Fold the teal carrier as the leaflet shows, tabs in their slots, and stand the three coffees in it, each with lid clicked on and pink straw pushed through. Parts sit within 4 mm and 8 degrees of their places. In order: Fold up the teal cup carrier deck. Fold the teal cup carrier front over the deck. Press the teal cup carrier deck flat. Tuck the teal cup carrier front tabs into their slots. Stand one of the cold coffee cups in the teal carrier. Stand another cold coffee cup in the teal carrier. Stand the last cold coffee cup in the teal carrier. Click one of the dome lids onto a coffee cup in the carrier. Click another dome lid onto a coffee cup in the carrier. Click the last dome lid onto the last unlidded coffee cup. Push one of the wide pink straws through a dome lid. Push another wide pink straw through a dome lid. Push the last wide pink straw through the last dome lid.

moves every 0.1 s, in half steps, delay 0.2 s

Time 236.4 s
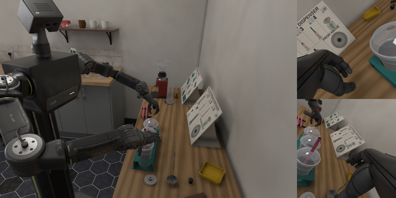C525 R501634414511596526565473572081t513488603i518587605m503591605r489591602l477588586e416593352 L510666540497600492403499526018t513476605i520445605m506445605r492467556l482467550e422598575

L483534569547494512500
L483534569547494512500
L483534569546494514500
L483534569546494514500
L483532569546494514500
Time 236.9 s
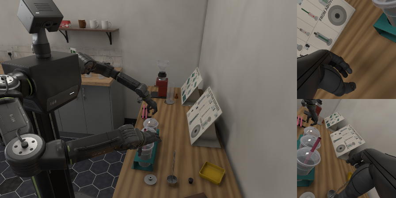C525 R501635414511596526565473572081t513488603i518587605m503591605r489591602l477588586e416593352 L507674556488596525403483519018t513476605i520445605m506445605r492467556l482467550e424598575

L484532567545494511500
L484532561543496512500
L487526549535496509500
L489518535525498507500
hold
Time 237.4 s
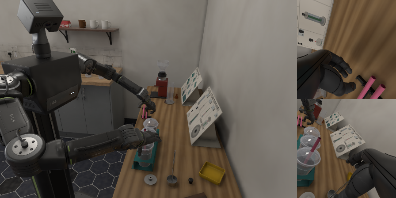C525 R501634414511596526565473572081t513488603i518587605m503591605r489591602l477588586e416593352 L504680571478582553405470507018t513476605i520445605m506445605r492467556l482467550e428602572

L494502508508500501500
hold
hold
L499498497500500500500
hold
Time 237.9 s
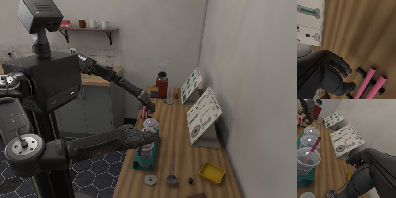C525 R501634414511596526565473572081t513488603i518587605m503591605r489591602l477588586e416593352 L503682575476576560406467504018t513476605i520445605m506445605r492467556l482467550e429604570

hold
hold
L494508499
L489518500
L483536499
L479548497
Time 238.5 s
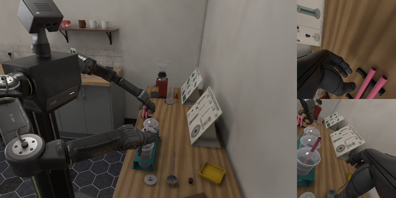C525 R501635414511596526565473572081t513488603i518587605m503591605r489591602l477588586e416593352 L503682575476576560406467504018t513476605i520445605m506445605r492467556l482467550e429605570

L477554497
L479548497
L484536497499498497500
L489522500
L494510499
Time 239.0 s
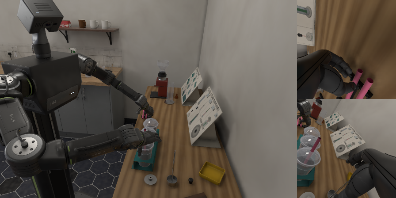C525 R501635414511596526565473572081t513488603i518587605m503591605r489591602l477588586e416593352 L500692575476576560406467504018t513476605i520445605m506445605r492467556l482467550e427611567

L496502500500500500500
hold
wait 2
Lt500495500i500505500m500505500
hold
Lt500495500i500505500m500505500
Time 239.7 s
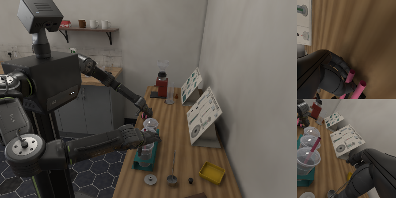C525 R501635414511596526565473572081t513488603i518587605m503591605r489591602l477588586e416593352 L499695575476577559405468503018t513476605i520445605m506445605r492467556l482467550e426612566

Lt500495500i500505500m500505500
Lt500500499i500506500m500501500
Lt500496499i500502499m500501499
Lm500501499r500500498l500500499
Lt501494499i500499499
